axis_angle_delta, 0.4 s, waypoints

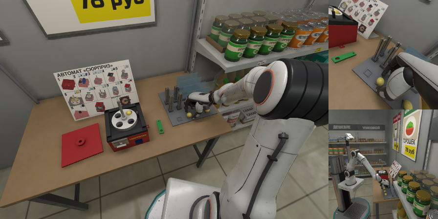R 584 117 33, -10 16 -98, 71 71 4, 24, tips 21 35 176, 21 98 178, 9 62 105, -14 57 94, -30 56 85. Base. Camera 17 171 722, 63 12 -77, 19 -98 0

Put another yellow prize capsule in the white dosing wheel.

position: 0.0 0.0 -0.3; rotation: -0.11 -0.99 0.00 0.6; gripper: 2.3; thumb: 0.0 0.0 0.1; index: 0.0 0.0 0.0; middle: 0.0 0.0 0.0; ring: 0.0 0.0 0.0; little: 0.0 0.0 0.0
base: 0.0 0.0 0.0
